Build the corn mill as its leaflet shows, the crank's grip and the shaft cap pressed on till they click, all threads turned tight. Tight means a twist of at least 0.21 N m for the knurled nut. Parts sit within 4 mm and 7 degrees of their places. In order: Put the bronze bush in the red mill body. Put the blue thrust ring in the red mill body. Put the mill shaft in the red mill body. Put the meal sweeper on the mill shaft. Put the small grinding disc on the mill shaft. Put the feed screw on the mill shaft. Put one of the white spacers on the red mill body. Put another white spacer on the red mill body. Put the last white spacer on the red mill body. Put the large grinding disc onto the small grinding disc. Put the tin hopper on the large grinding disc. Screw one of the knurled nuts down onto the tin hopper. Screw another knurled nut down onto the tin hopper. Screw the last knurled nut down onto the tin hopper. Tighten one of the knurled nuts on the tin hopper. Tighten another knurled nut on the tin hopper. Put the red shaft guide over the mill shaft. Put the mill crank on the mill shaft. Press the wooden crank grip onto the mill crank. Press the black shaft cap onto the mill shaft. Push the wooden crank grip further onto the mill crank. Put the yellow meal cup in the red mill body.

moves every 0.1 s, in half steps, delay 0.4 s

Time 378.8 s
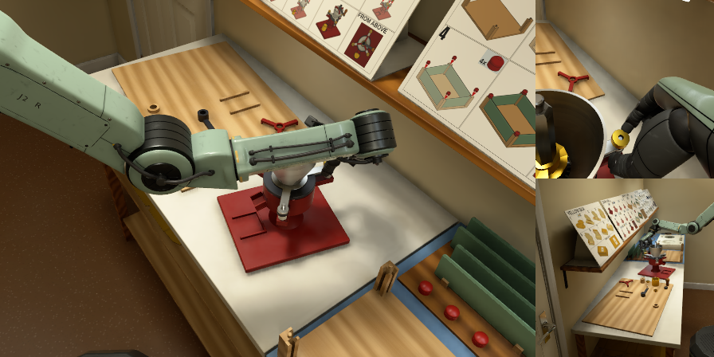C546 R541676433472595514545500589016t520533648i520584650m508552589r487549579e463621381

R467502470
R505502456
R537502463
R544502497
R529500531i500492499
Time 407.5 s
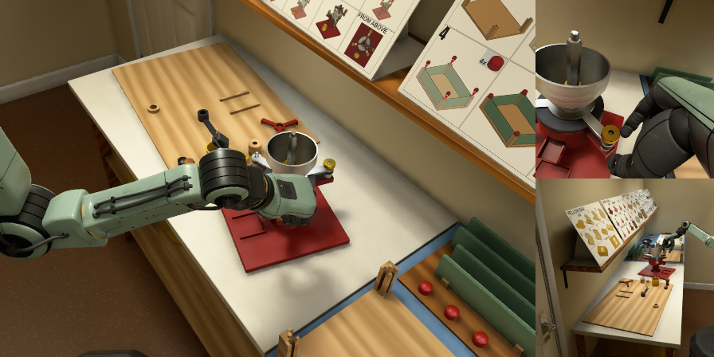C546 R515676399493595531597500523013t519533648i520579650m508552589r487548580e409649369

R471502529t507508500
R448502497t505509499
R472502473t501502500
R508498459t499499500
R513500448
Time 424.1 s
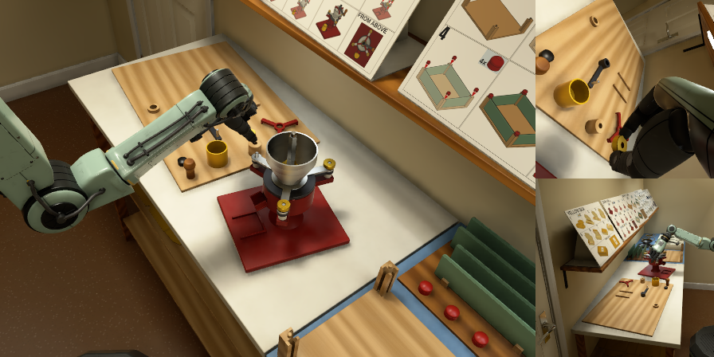C546 R493673457544588517464500593009t520537648i520577650m508554576r487551568e413648380

R504514483500498500500t501513496i502486496r500501500
Rt500508498i501491498
R500500500498500500500t500507498i501493498
Rm500500501
Rr500499501
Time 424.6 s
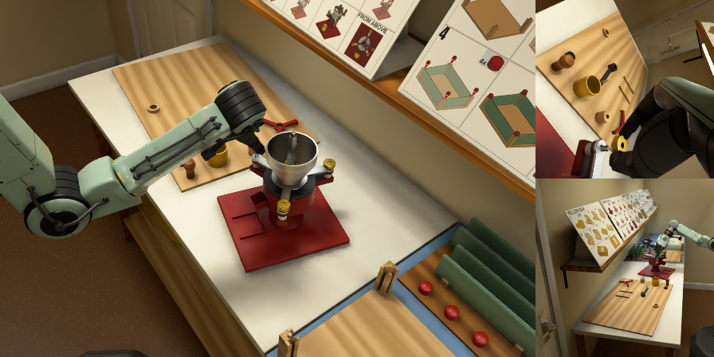C546 R497672444542588521456499590009t520537649i521577650m508554576r487551567e414648377

R500500500502500500500i501492498
R500500498
R500502498502500500500
R500502498504500499500
hold
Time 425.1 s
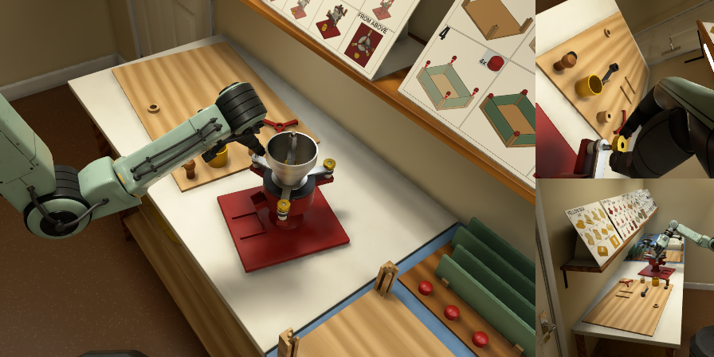C546 R497673444542588521456500590010t519537648i520578650m508554576r487551568e415648377

R500500498502500500500
R500500498504500499500
hold
R500502500
R500504500
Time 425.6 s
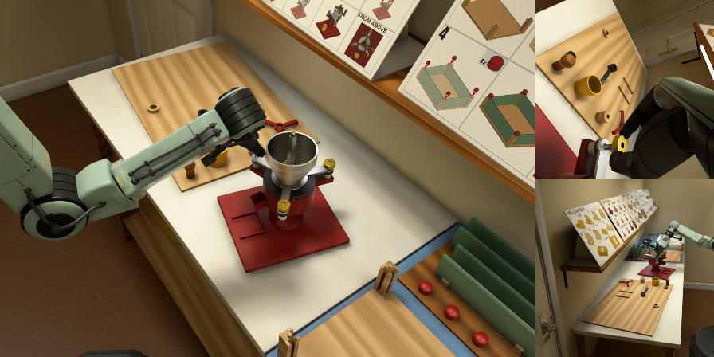C546 R497673443542588523456498590010t519537648i520578650m508554576r487551568e414648377

R500506500
R500508500
R500508500
R498510498
R500510500
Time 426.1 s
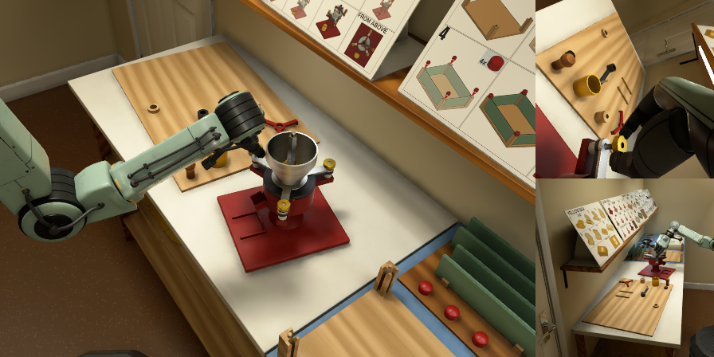C546 R497674443542587524456497590010t519537648i520578650m508554576r487551568e413648376

R500508500
Rt501509498i501491498
R500500500t501511498i501489498
Rr500501499
Rm500500499
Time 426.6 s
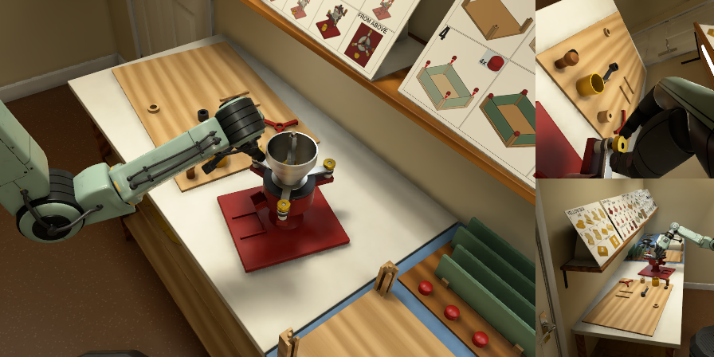C546 R497676443543587524456497590010t519536648i521577650m508554576r487551568e412648376

Ri502490497
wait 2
R501500504496512501500t502507498i501493498
R501498506492524502500t502509498i501491498
R499498506494528501500t501511497i501490497
R499500504498528498500t501508498i501493498
R501500504500528498500m500500501
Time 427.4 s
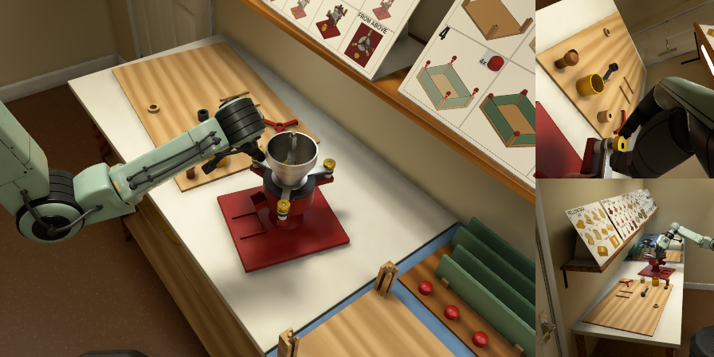C546 R497676443543588522459497591010t519537649i521577650m508554575r487552567e412648376

R501500504500528500500
R501500504500528500500r500499501
R501500504502526498500
R500500502502516498500
hold
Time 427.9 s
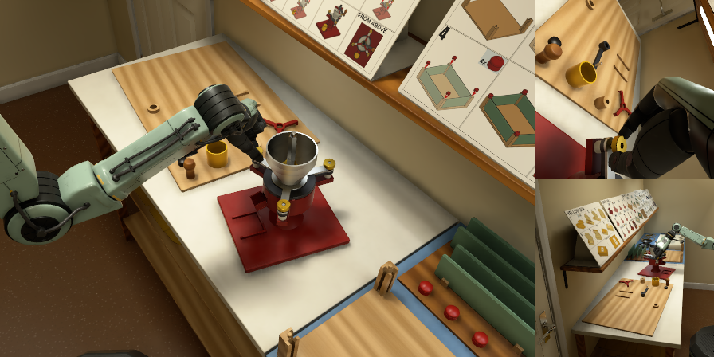C546 R497676444546589506486500599010t520536649i521577650m508554576r487552567e406649375

Rt500510498
Rt500509498
Rt500507498i500495499
R500500500t500502500i500498500
R495500497t500499500i500501500
R480502482
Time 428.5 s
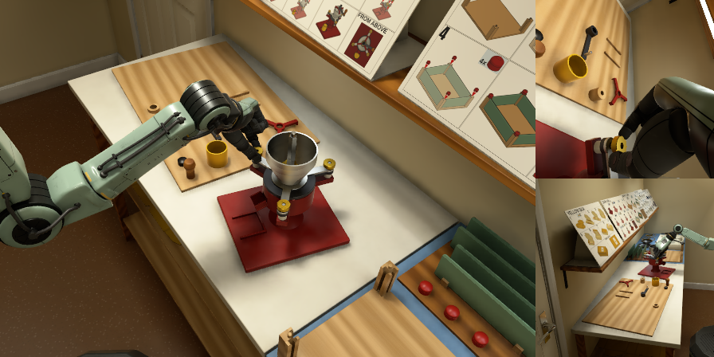C546 R497676444547588501498500600010t520536649i521577650m508554576r487551568e403650374

R469502470t500499500
R493500485t500498500i500498499
R530500506
R552502503
R556502492i500495499
R535502519i501493499
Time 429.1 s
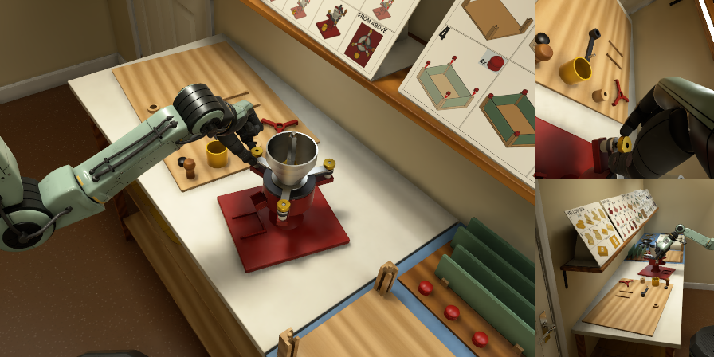C546 R493676440547588501498500600014t520535649i521581650m508554576r487551568e399650372

R505498552i501495499
R475498534t500499500i500499500m500499505r500498505
R455498501i499501501m500500507r500499506
R449500499r500499506
R451500509t504504499m500500503r500499504
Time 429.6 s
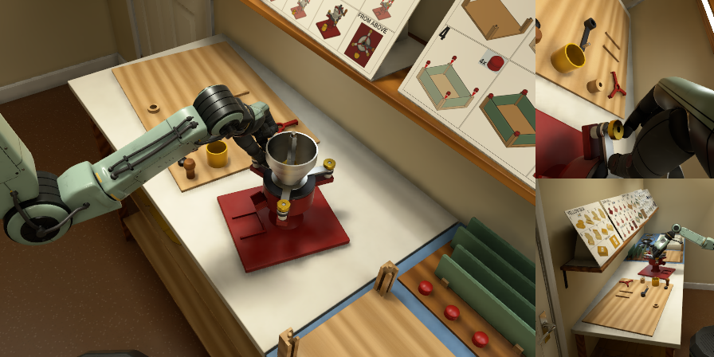C546 R503676444547588501498500600014t520533649i521579650m508554576r487551568e408649377

R469500480t504508499m500500502
R493500448
R520502467t500502500m499500502r500500502
R541500501t499499500m499500503
R555500500498500500500r500500502
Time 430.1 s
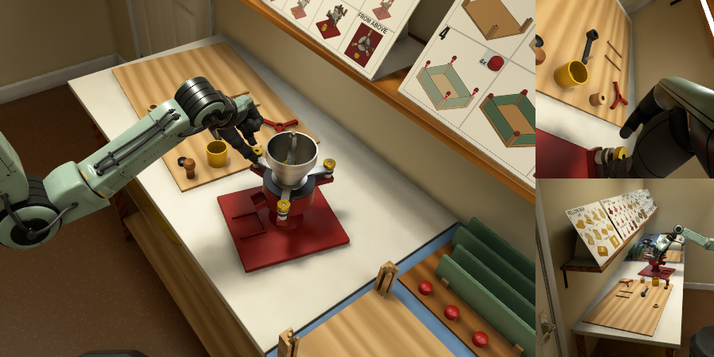C546 R492676446547588501498500600017t520530649i520580650m509553583r487549576e399650373

R558502492i500497499m500500502
R535502519i500493498m500499501
R505498552m500499501
R475498534i500499500m500499501
R455498501i500501500m500500502r500500501
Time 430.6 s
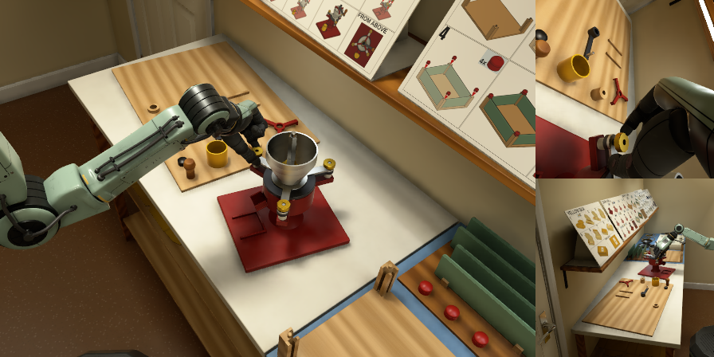C546 R500676441547588501497500600017t520533649i520584651m508553587r487549579e405649375

R449500499t502501500m500500501
R451500509t504505499
R469500480t505508499
R493500448t503508499
R520502467t501501500
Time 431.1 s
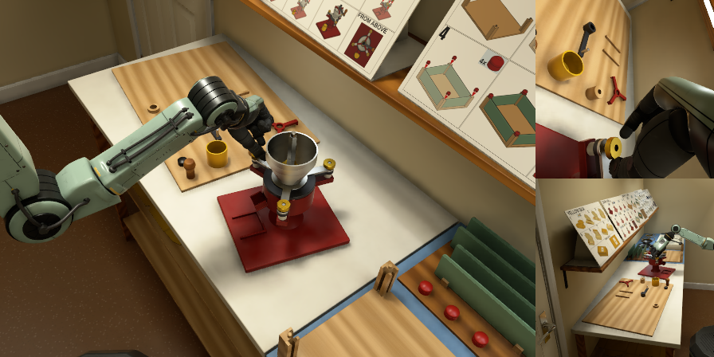C546 R496676446547588501498500600021t516526649i521580650m508552589r487548580e403650375

R541502501t499499500
R553500501
R556502492i499497500
R535502519i500493500
R507498552i500495500
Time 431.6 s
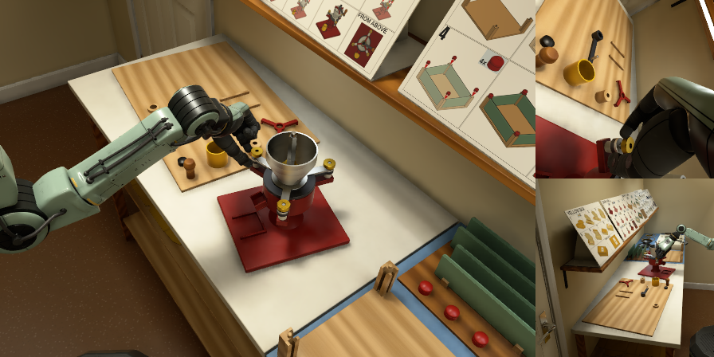C546 R495676441547588502497500600015t521534649i521583650m508552589r487548580e401650373

R477496534i500499500
R455498501
R447502499
R449500509
R469500480t505508499
